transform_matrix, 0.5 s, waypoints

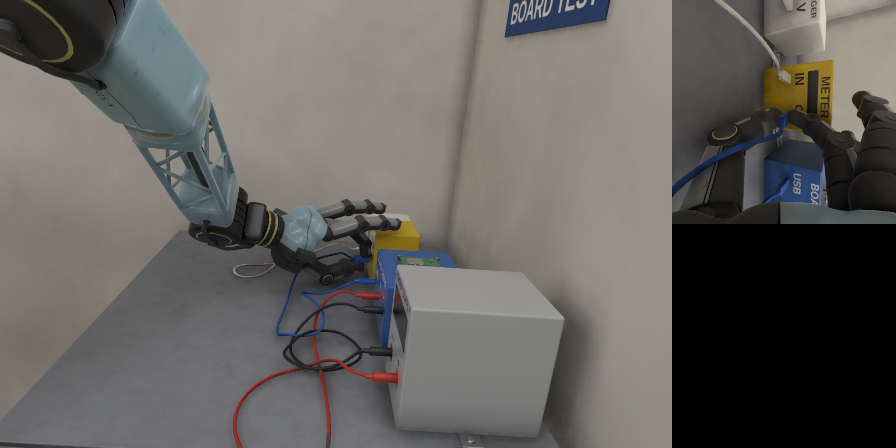R 953 -43 49, 93 -10 -36, 33 -25 91, 4, tips 0 -13 176, 30 94 176, 0 14 177, -30 94 176. Camera 414 -744 378, 54 79 -29, 83 -55 7
matrix: 0.183 0.330 0.926 0.953 0.962 -0.254 -0.100 -0.043 0.202 0.909 -0.364 0.049; gripper: 0.004; thumb: 0.000 -0.013 0.176; index: 0.030 0.094 0.176; middle: 0.000 0.014 0.177; ring: -0.030 0.094 0.176

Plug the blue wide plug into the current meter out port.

matrix: 0.187 0.331 0.925 0.954 0.961 -0.255 -0.103 -0.044 0.202 0.909 -0.365 0.043; gripper: 0.000; thumb: 0.000 0.006 0.167; index: 0.030 0.096 0.176; middle: 0.000 -0.017 0.163
